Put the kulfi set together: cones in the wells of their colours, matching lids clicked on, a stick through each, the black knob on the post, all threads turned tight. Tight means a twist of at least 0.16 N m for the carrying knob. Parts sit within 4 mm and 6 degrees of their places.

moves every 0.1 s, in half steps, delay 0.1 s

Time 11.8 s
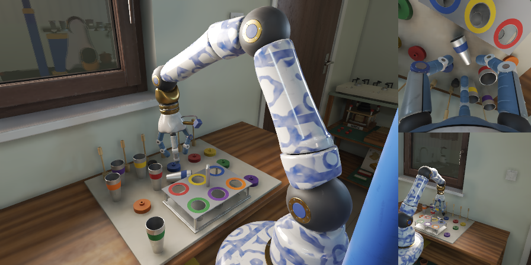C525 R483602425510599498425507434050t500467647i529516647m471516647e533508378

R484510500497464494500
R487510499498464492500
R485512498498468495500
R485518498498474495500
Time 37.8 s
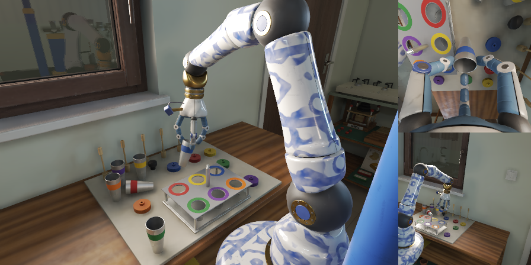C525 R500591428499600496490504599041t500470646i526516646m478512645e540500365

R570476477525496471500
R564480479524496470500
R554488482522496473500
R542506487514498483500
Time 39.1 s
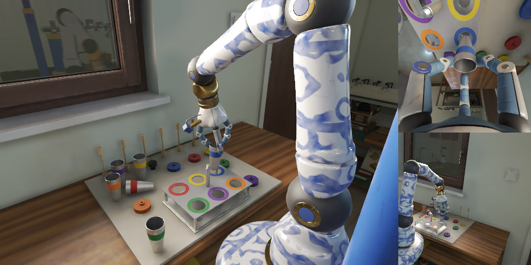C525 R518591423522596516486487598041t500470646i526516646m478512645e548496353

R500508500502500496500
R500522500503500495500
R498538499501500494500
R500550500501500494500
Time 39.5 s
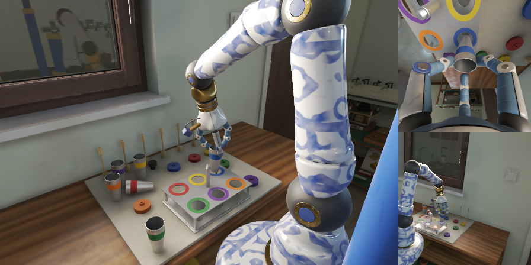C525 R518596423525595517486487598041t500470646i526516646m478512645e546497355

R500548500
R501540498
R500528500
R500518500t500503499i498496499
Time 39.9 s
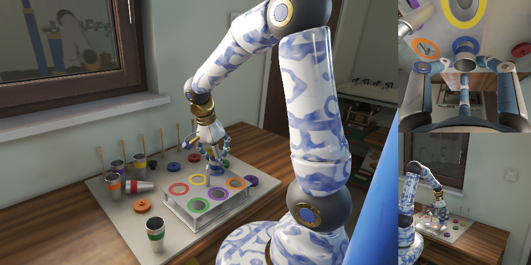C525 R518605423526595517485486598041t500470646i526516646m478512645e542498358

R500508500t500501500i499499500
R500504500t500499500i501500500m499500500
Rt500498500i501501500m499501500
Rt500498500i502501500m498501500
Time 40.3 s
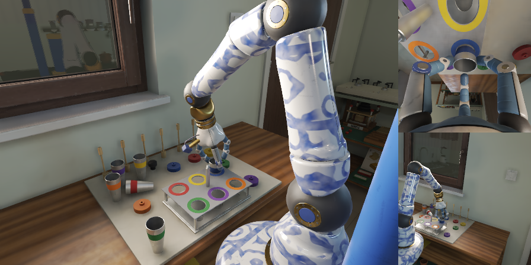C525 R518606423526595517486486598043t500469647i527517647m478512645e541498359

Rt500498500i502501500m497502500
Rt500495500i505503500m493504501
Rt500492500i507504500m489506501
Rt500493500i506502500m490506501
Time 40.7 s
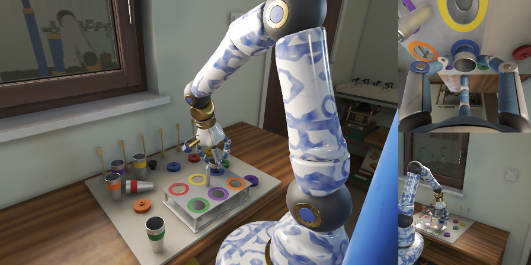C525 R518606423526595517485486598054t500464647i532519647m472516646e541498359

hold
hold
R500488500
R496474500t500503500i497499500m502499500
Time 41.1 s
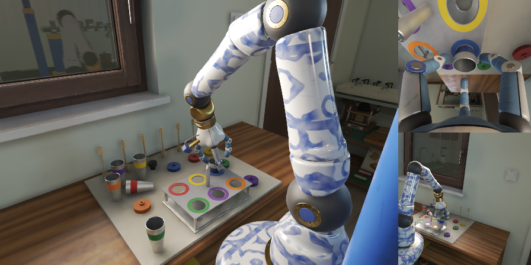C525 R518605423526595517485486598064t500460647i535520647m465520646e542498359

R471464502t500504499i495498499m504498499
R442464507500498500500t500514496i483491495m517491495
R423476512495492504500t500501500i499499500m501500500
R413486513491484509500t500510498i488493497m512493497
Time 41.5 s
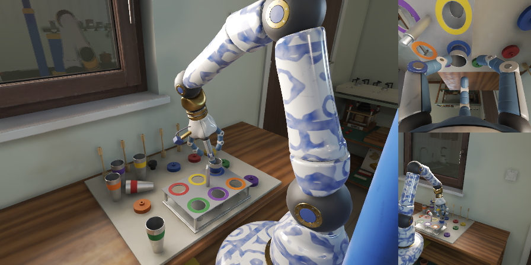C525 R507599424525595517483487598043t500469645i525515644m475515644e539499360

R405492514489478512500t500495502i506503502m494503502
R398496515487474516500m495503502
R396498515485474515500
R397498516488478514500i504502501
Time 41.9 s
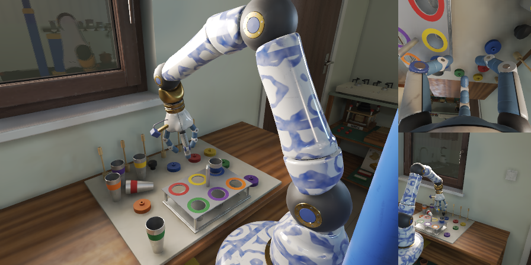C525 R486597427514599510467495594053t500465646i529517646m470517646e530504367

R395500517488478514500
R395500517487476516500
R402502516488478514500
R413502513491482513500
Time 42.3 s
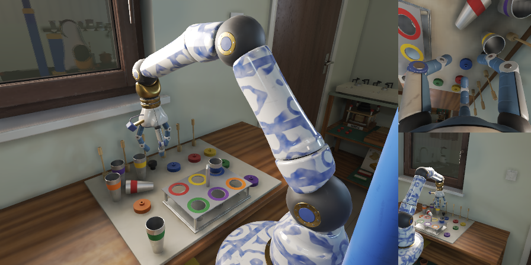C525 R463598430504600502453500588055t500464647i531518646m469518647e520513377

R428506510495488509500
R448512508
R473514503
R492514502
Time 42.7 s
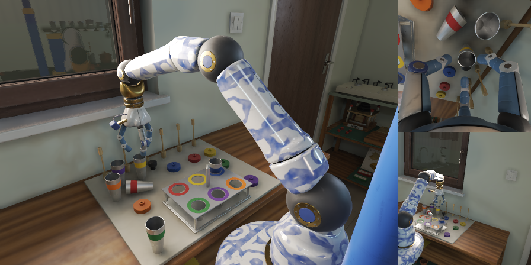C525 R451600432501600500448500585055t500464647i531518646m469518647e513520381

R501510503
hold
hold
hold
R500500500
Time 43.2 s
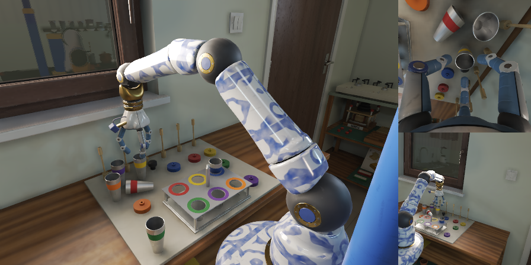C525 R451601432500600500448500585055t500464647i531518646m469518647e513521381

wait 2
R500506500
R502516501t500503500i498499500m503498500
R501524503t500505500i496498500m505497500
R501528503
R500522500t500505500i496498500m505497500
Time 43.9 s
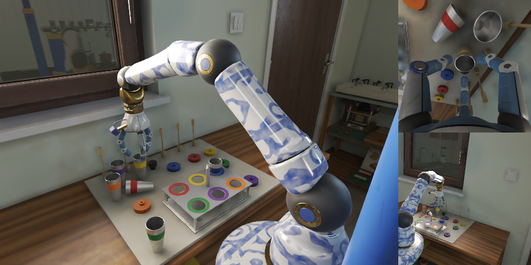C525 R451605432500600500448500585049t500468646i529517646m472516647e513522382

R500514500t500505500i496498500m504498500
Rt500501500i499499500m502499500
Rt500508497i490494496m510494496
Rt500515494i481489491m519489491
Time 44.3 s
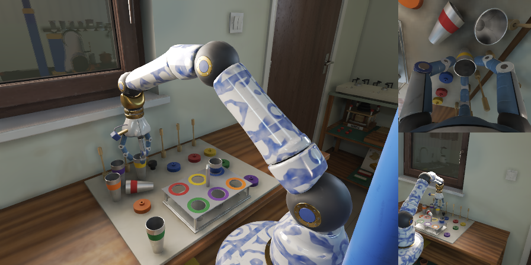C525 R451608432500600500448500585041t500472646i526515646m476514647e512522383

Rt500518493i477487489m523487488
R500498500
R500486500i480489491m520488490
R505472498t500514495i481490492m519489491
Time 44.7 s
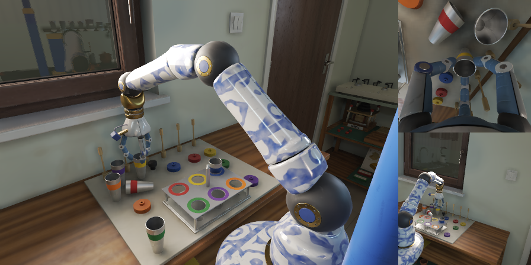C525 R451608432500600500448500585036t500474646i523513645m478513646e513522382

R525456488t500513495i482490492m517489492
R547446478500498500500i483491493m516490492
R556454474500488500500t500512495i484492493m515491493
R555470475498476499500t500511496i485492494m514491494
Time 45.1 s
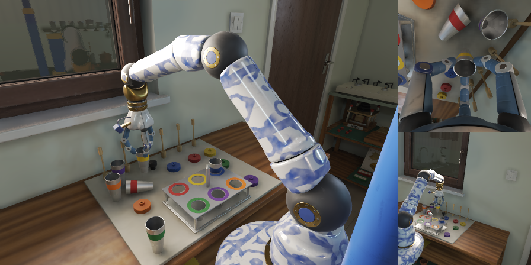C525 R458598429500600501447499584036t500474646i523513646m478513646e520513377

R551480478498468499500i486493494m514492494
R555482475498464499500t500510496
R563484473500462500500m513492494
R569484470500462500500
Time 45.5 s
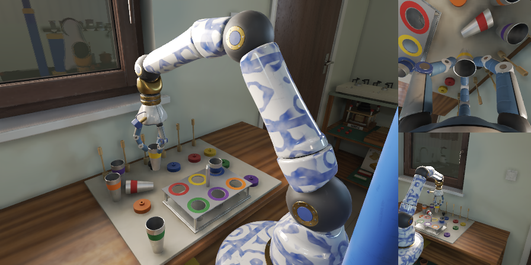C525 R470594424499600500428499569036t500474646i523513646m478513646e531505371

R574484465499462497500
R577486465499462497500
R572488469498462499500
R564488471498464499500
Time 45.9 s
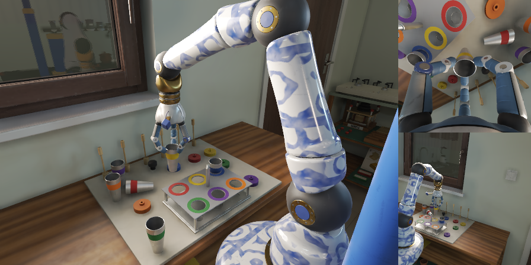C525 R486591417499600500411499546036t500474646i523513646m478513646e542499362

R556490474498468499500
R552492476501472498500
R548500479501484498500
R539508483
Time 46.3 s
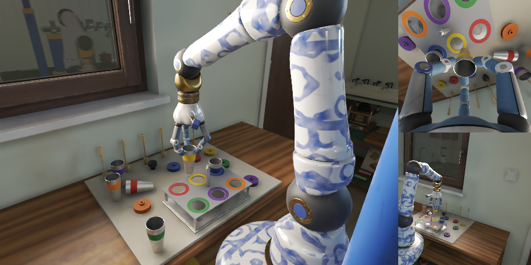C525 R498589411499600501403499524036t500474646i523513646m478513646e549496353

R523514492498500499500
R508514498
R500510500
hold
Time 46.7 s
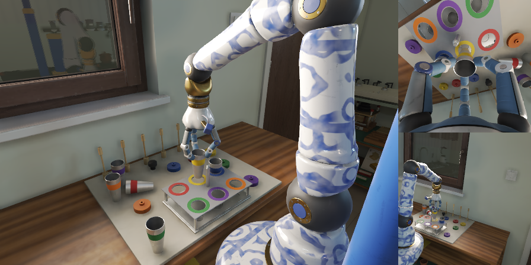C525 R502592409500600500403500524036t500474646i523513646m478513646e550496352

hold
R500500500
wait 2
R499508502
R499520502
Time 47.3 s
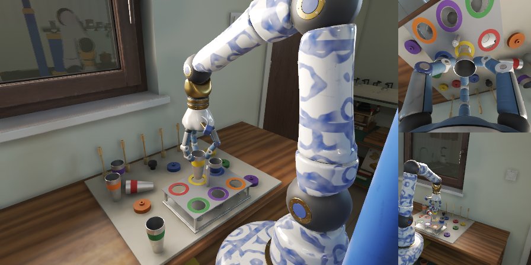C525 R502593409500600500403500524036t500474646i523513646m478513646e550496353

R501536503
R501548503
R499546502
R500540500
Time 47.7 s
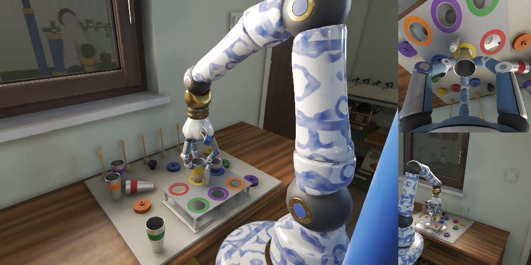C525 R502602410500600500403500524036t500474646i523513646m478513646e547497357

R500526500
R500518500t500508497i490494496m510494496
R500508500t500503499i496498499m504498499
R500504500t500499500i501500500m499500500
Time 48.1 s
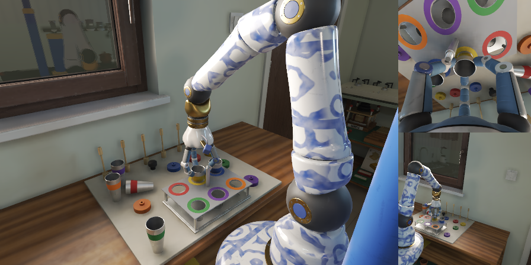C525 R502606410500600500403500524037t500473646i524513646m477513646e546497359

Rt500499500i501501500m499501500
Rt500498500i501501500m498501500
Rt500498500i502501500m498501500
Rt500494500i505503500m494503500
Rt500494500m494503500
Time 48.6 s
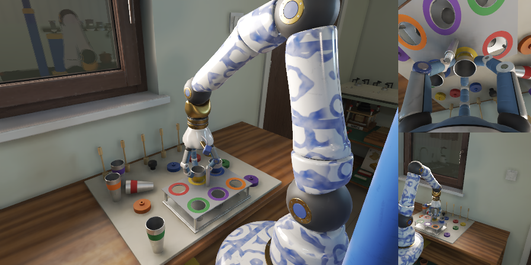C525 R502607410500600500403500524042t500471646i526515646m475514646e546497359

Rm495503500
R500498500t500497500
R500488500i501501500
R497476501
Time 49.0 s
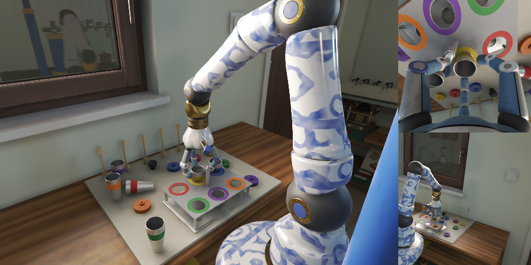C525 R502606410500600500403500524054t500465646i530517646m469517646e546497358

R475466504
R447462509500498500500
R419472515500492500500
R402484516500484500500
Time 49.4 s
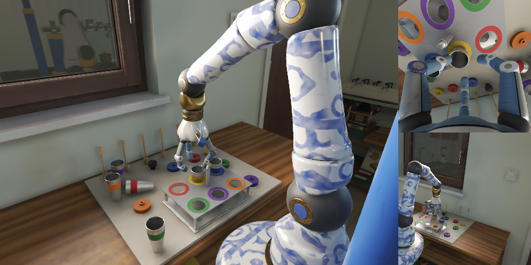C525 R494599411500600500403500523055t500464646i531518646m469518646e543498361

R396492518500480500500
R396496518500480500500
R396498518499480502500
R396500518501482503500
